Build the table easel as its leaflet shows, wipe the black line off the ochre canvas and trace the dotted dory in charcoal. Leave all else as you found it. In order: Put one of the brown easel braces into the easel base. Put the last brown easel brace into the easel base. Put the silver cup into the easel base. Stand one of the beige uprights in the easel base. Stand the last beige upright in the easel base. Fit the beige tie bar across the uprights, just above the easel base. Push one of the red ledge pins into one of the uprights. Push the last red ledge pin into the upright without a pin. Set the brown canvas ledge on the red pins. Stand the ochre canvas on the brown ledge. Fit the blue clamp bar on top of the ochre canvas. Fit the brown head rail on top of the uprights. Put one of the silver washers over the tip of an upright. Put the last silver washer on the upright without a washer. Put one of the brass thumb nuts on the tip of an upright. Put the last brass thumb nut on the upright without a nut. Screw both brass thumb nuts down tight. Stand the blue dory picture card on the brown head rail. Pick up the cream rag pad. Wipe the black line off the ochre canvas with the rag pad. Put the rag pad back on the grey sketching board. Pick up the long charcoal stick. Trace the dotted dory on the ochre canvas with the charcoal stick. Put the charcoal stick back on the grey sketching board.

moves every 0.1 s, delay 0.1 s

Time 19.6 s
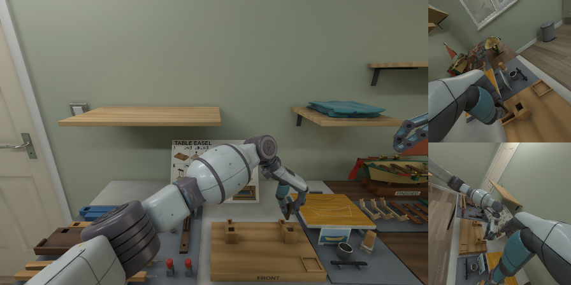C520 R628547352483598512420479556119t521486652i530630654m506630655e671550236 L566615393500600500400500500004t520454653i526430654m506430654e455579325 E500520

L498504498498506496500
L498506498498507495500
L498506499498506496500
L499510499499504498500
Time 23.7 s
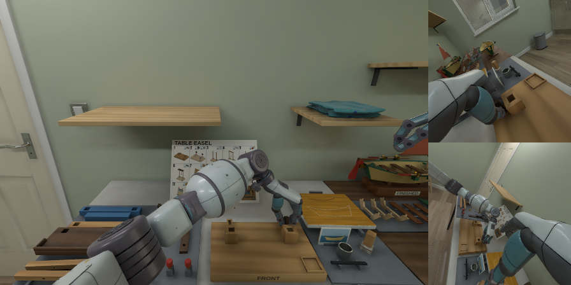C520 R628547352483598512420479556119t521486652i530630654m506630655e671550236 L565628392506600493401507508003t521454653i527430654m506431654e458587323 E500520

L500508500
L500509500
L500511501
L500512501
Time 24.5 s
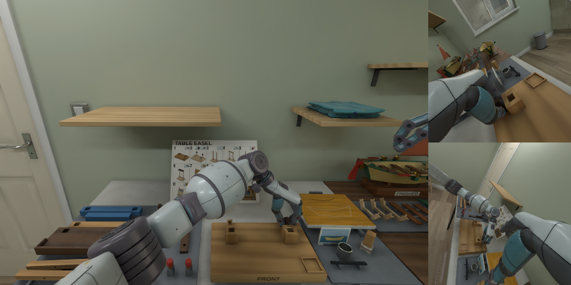C520 R628547352483598512420479556119t521486652i530630654m506630655e671550237 L565628392507600493401507508003t522453653i530430654m505431654e458587323 E500520

hold
hold
hold
hold
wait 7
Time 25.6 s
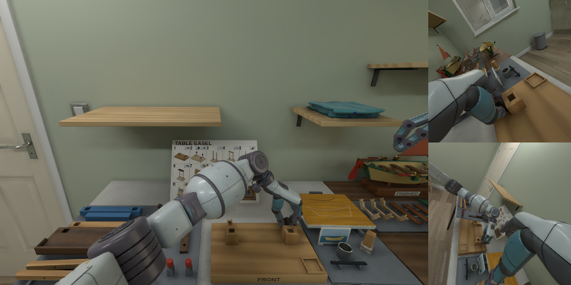C520 R628547352483598512420479556119t521486652i530630654m506630655e671550237 L565628392507600493401507508003t523453653i530429654m505431654e458588323 E500520

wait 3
L500506501
L500501501500500500500t502474489i499517493m501508496
L500500501t501491497i500506498m500503499
Lt500501500i501500500m500500499
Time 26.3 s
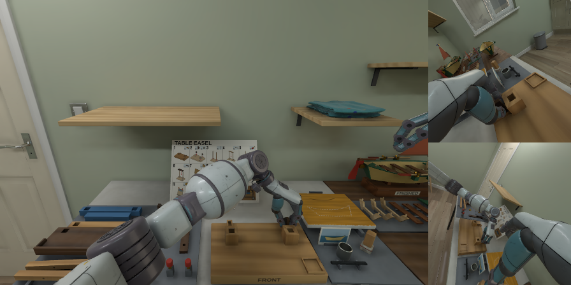C520 R628547352483598512420479556119t521486652i530630654m506630655e671550236 L565628391507600493401507508004t523454653i529429655m506430654e457588322 E500520

Li500499500m500499500
hold
Lt500500499i500499500m500499500
Lt500502500i500497500m500497500
Lt499507500i500493500m500492500
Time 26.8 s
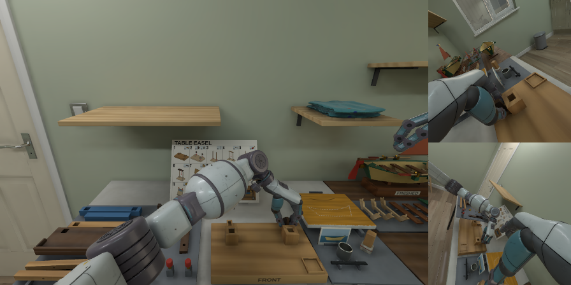C520 R628547352483598512420479556119t521486652i530630654m506630655e671550236 L565628392507600493401507508009t523457653i530427655m506428654e458588322 E500520

Lt499510500i500490499m500491500
Lt499507500i500493500m500494500
Lt499503500i500498500
hold
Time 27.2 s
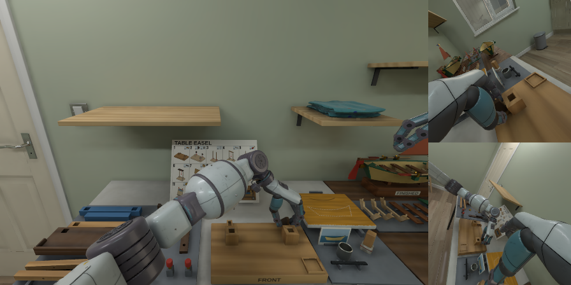C520 R628547352483598512420479556119t521486652i530630654m506630655e671550236 L565628392507600493401507508025t521465653i530419655m506420654e457588322 E500520

Li500502500
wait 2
L499489501e497492503
L497478502t500499500i500501500m500501500
L487473504t500496499i500502499
L476478506501499500500t501491498i500505499m500502500
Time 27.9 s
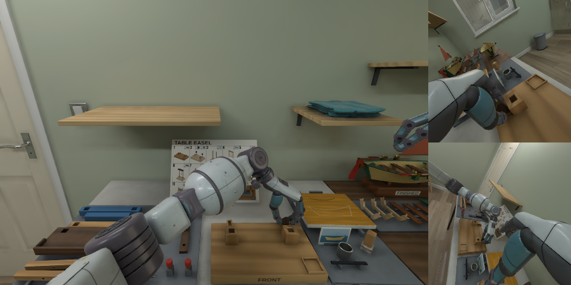C520 R628547352483598512420479556119t521486652i530630654m506630655e671550236 L564622392507600493401507508024t521464653i530420655m506420654e455584324 E500520

L462486509501498501500t500499500i500499500m500500501
L451493511501497501500t500498500i500506499m500501500
L444498513501497501500t499504501i500510498m500499500e457501498
L441498514501498500500t500503501i500513498e457500497
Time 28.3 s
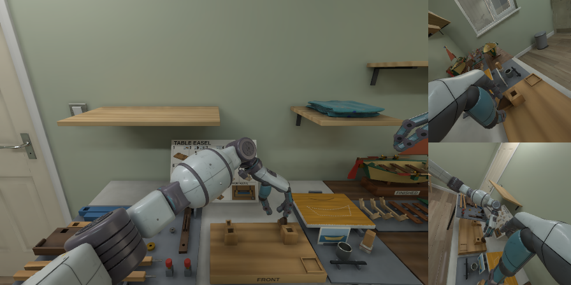C520 R628547352483598512420479556119t521486652i530630654m506630655e670550236 L548617396506600496400506505021t522460653i530417655m506421654e440584324 E500520

L445498511501498500500i500501500e461501496
L447501510501498500500e462504494
L447501510501499499500e463504493
L446503510501499499500e465504491
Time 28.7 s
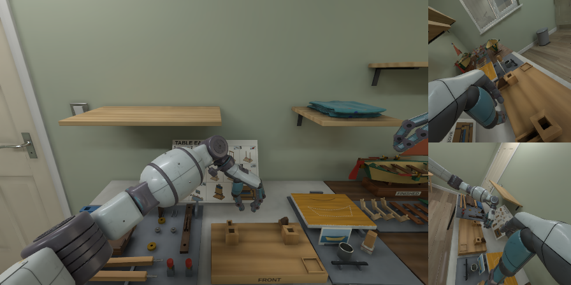C520 R628547352483598512420479556119t521486652i530630654m506630655e671550236 L525617400507600498400507502022t521463653i530421654m506420654e424585321 E500520

L445504510502500498500e465505489
L446504509502500498500e467505489
L446506508502500498500e468506488
L447506509502500498500e471503489
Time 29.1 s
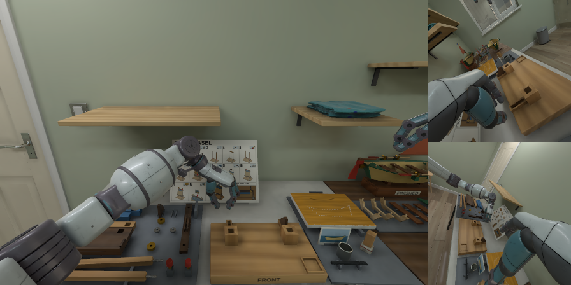C520 R628547352483598512420479556119t521486652i530630654m506630655e671550236 L503618404510600501400510502022t521463654i530421655m506420654e410587316 E500520

L447505511
L447506511
L447505512500499502500
L447505513500499504500
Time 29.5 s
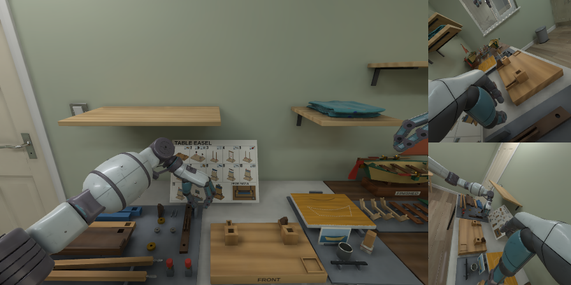C520 R628547352483598512420479556119t521486652i530630654m506630655e671550236 L481620409511599503401511502022t521463654i530421655m506420654e401587313 E500520

L449504513499499505500e489487500
L449503514498499505500e493484502
L450503514498499505500e496484503
L453503514498499505500
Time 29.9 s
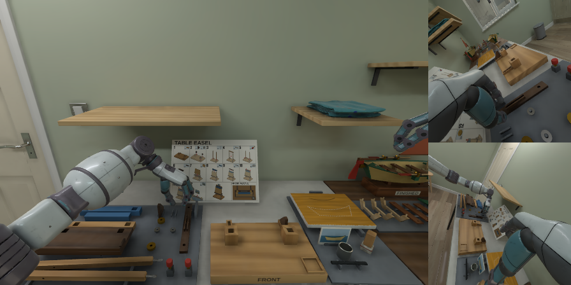C520 R628547352483598512420479556119t521486652i530630654m506630655e671550236 L459622414506600501400506500022t521463654i530421655m506420654e398582313 E500520

L461503511499499505500
L472501508499499504500
L485501504
hold
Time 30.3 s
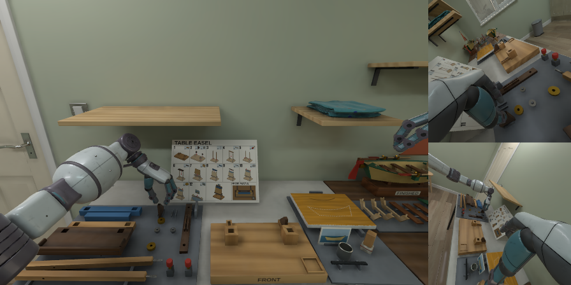C520 R628547352483598512420479556119t521486652i530630654m506630655e671550236 L445623418501600499400501499022t521463654i530421655m506420654e398578314 E500520

hold
hold
hold
hold
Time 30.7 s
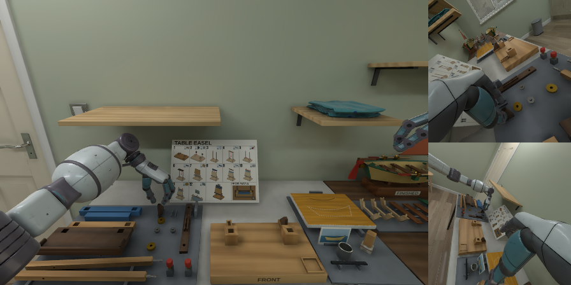C520 R628547352483598512420479556119t521486652i530630654m506630655e671550236 L444623418500600500400500499022t521463654i530421655m506420654e398578314 E500520

hold
L500509501
L499518502
L500523502500499500500
L500519501
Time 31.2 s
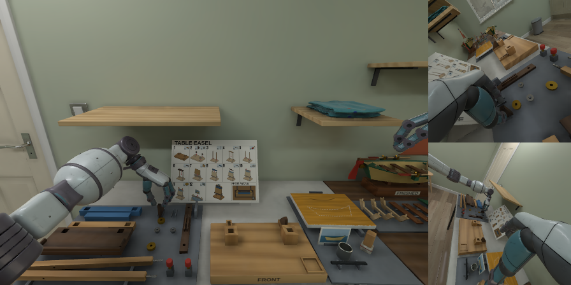C520 R628547352483598512420479556119t521486652i530630654m506630655e671550236 L444629419500600500400500498022t521463654i530421655m506420654e400580315 E500520

L500517500
L500514500
L500509500
hold
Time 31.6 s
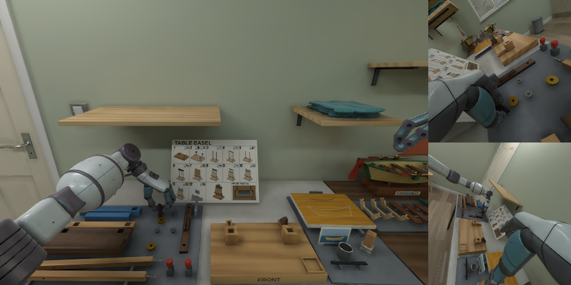C520 R628547352483598512420479556119t521486652i530630654m506630655e671550236 L444635419500600500400500498022t521463654i530421655m506420654e401583314 E500520

hold
Lt500497500i500501500m500501500
Lt500494500i500505500m500505500
hold
Lt500494500i500505500m500505500
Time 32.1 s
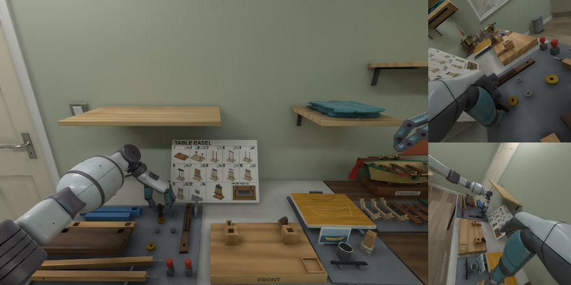C520 R628547352483598512420479556119t521486652i530630654m506630655e671550236 L444635419500600500400500498014t522459654i530425655m506424654e401583314 E500520

Lt500495500i500505500m500505500
Lt500495500i500505500m500505500
Lt500499500i500505500m500505500
Lt500493497i500504498m500501499
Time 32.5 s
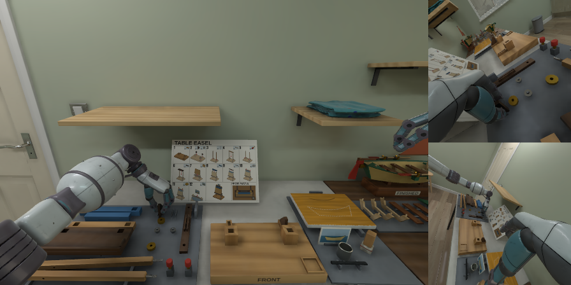C520 R628547352483598512420479556119t521486652i530630654m506630655e671550236 L444635419500600500400500498007t522456654i530429655m505428655e401583314 E500520

Lt502479492i499511495m501505497
Lt504467486i499518492m501508495
Lt504466485i499521491m501511495
hold
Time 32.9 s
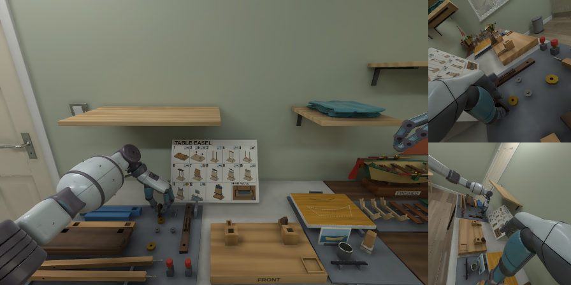C520 R628547352483598512420479556119t521486652i530630654m506630655e671550236 L444635419500600500400500498004t522453653i530429654m506428654e401583314 E500520

hold
L500490500
L501480500e495490501
L504473498e493488500
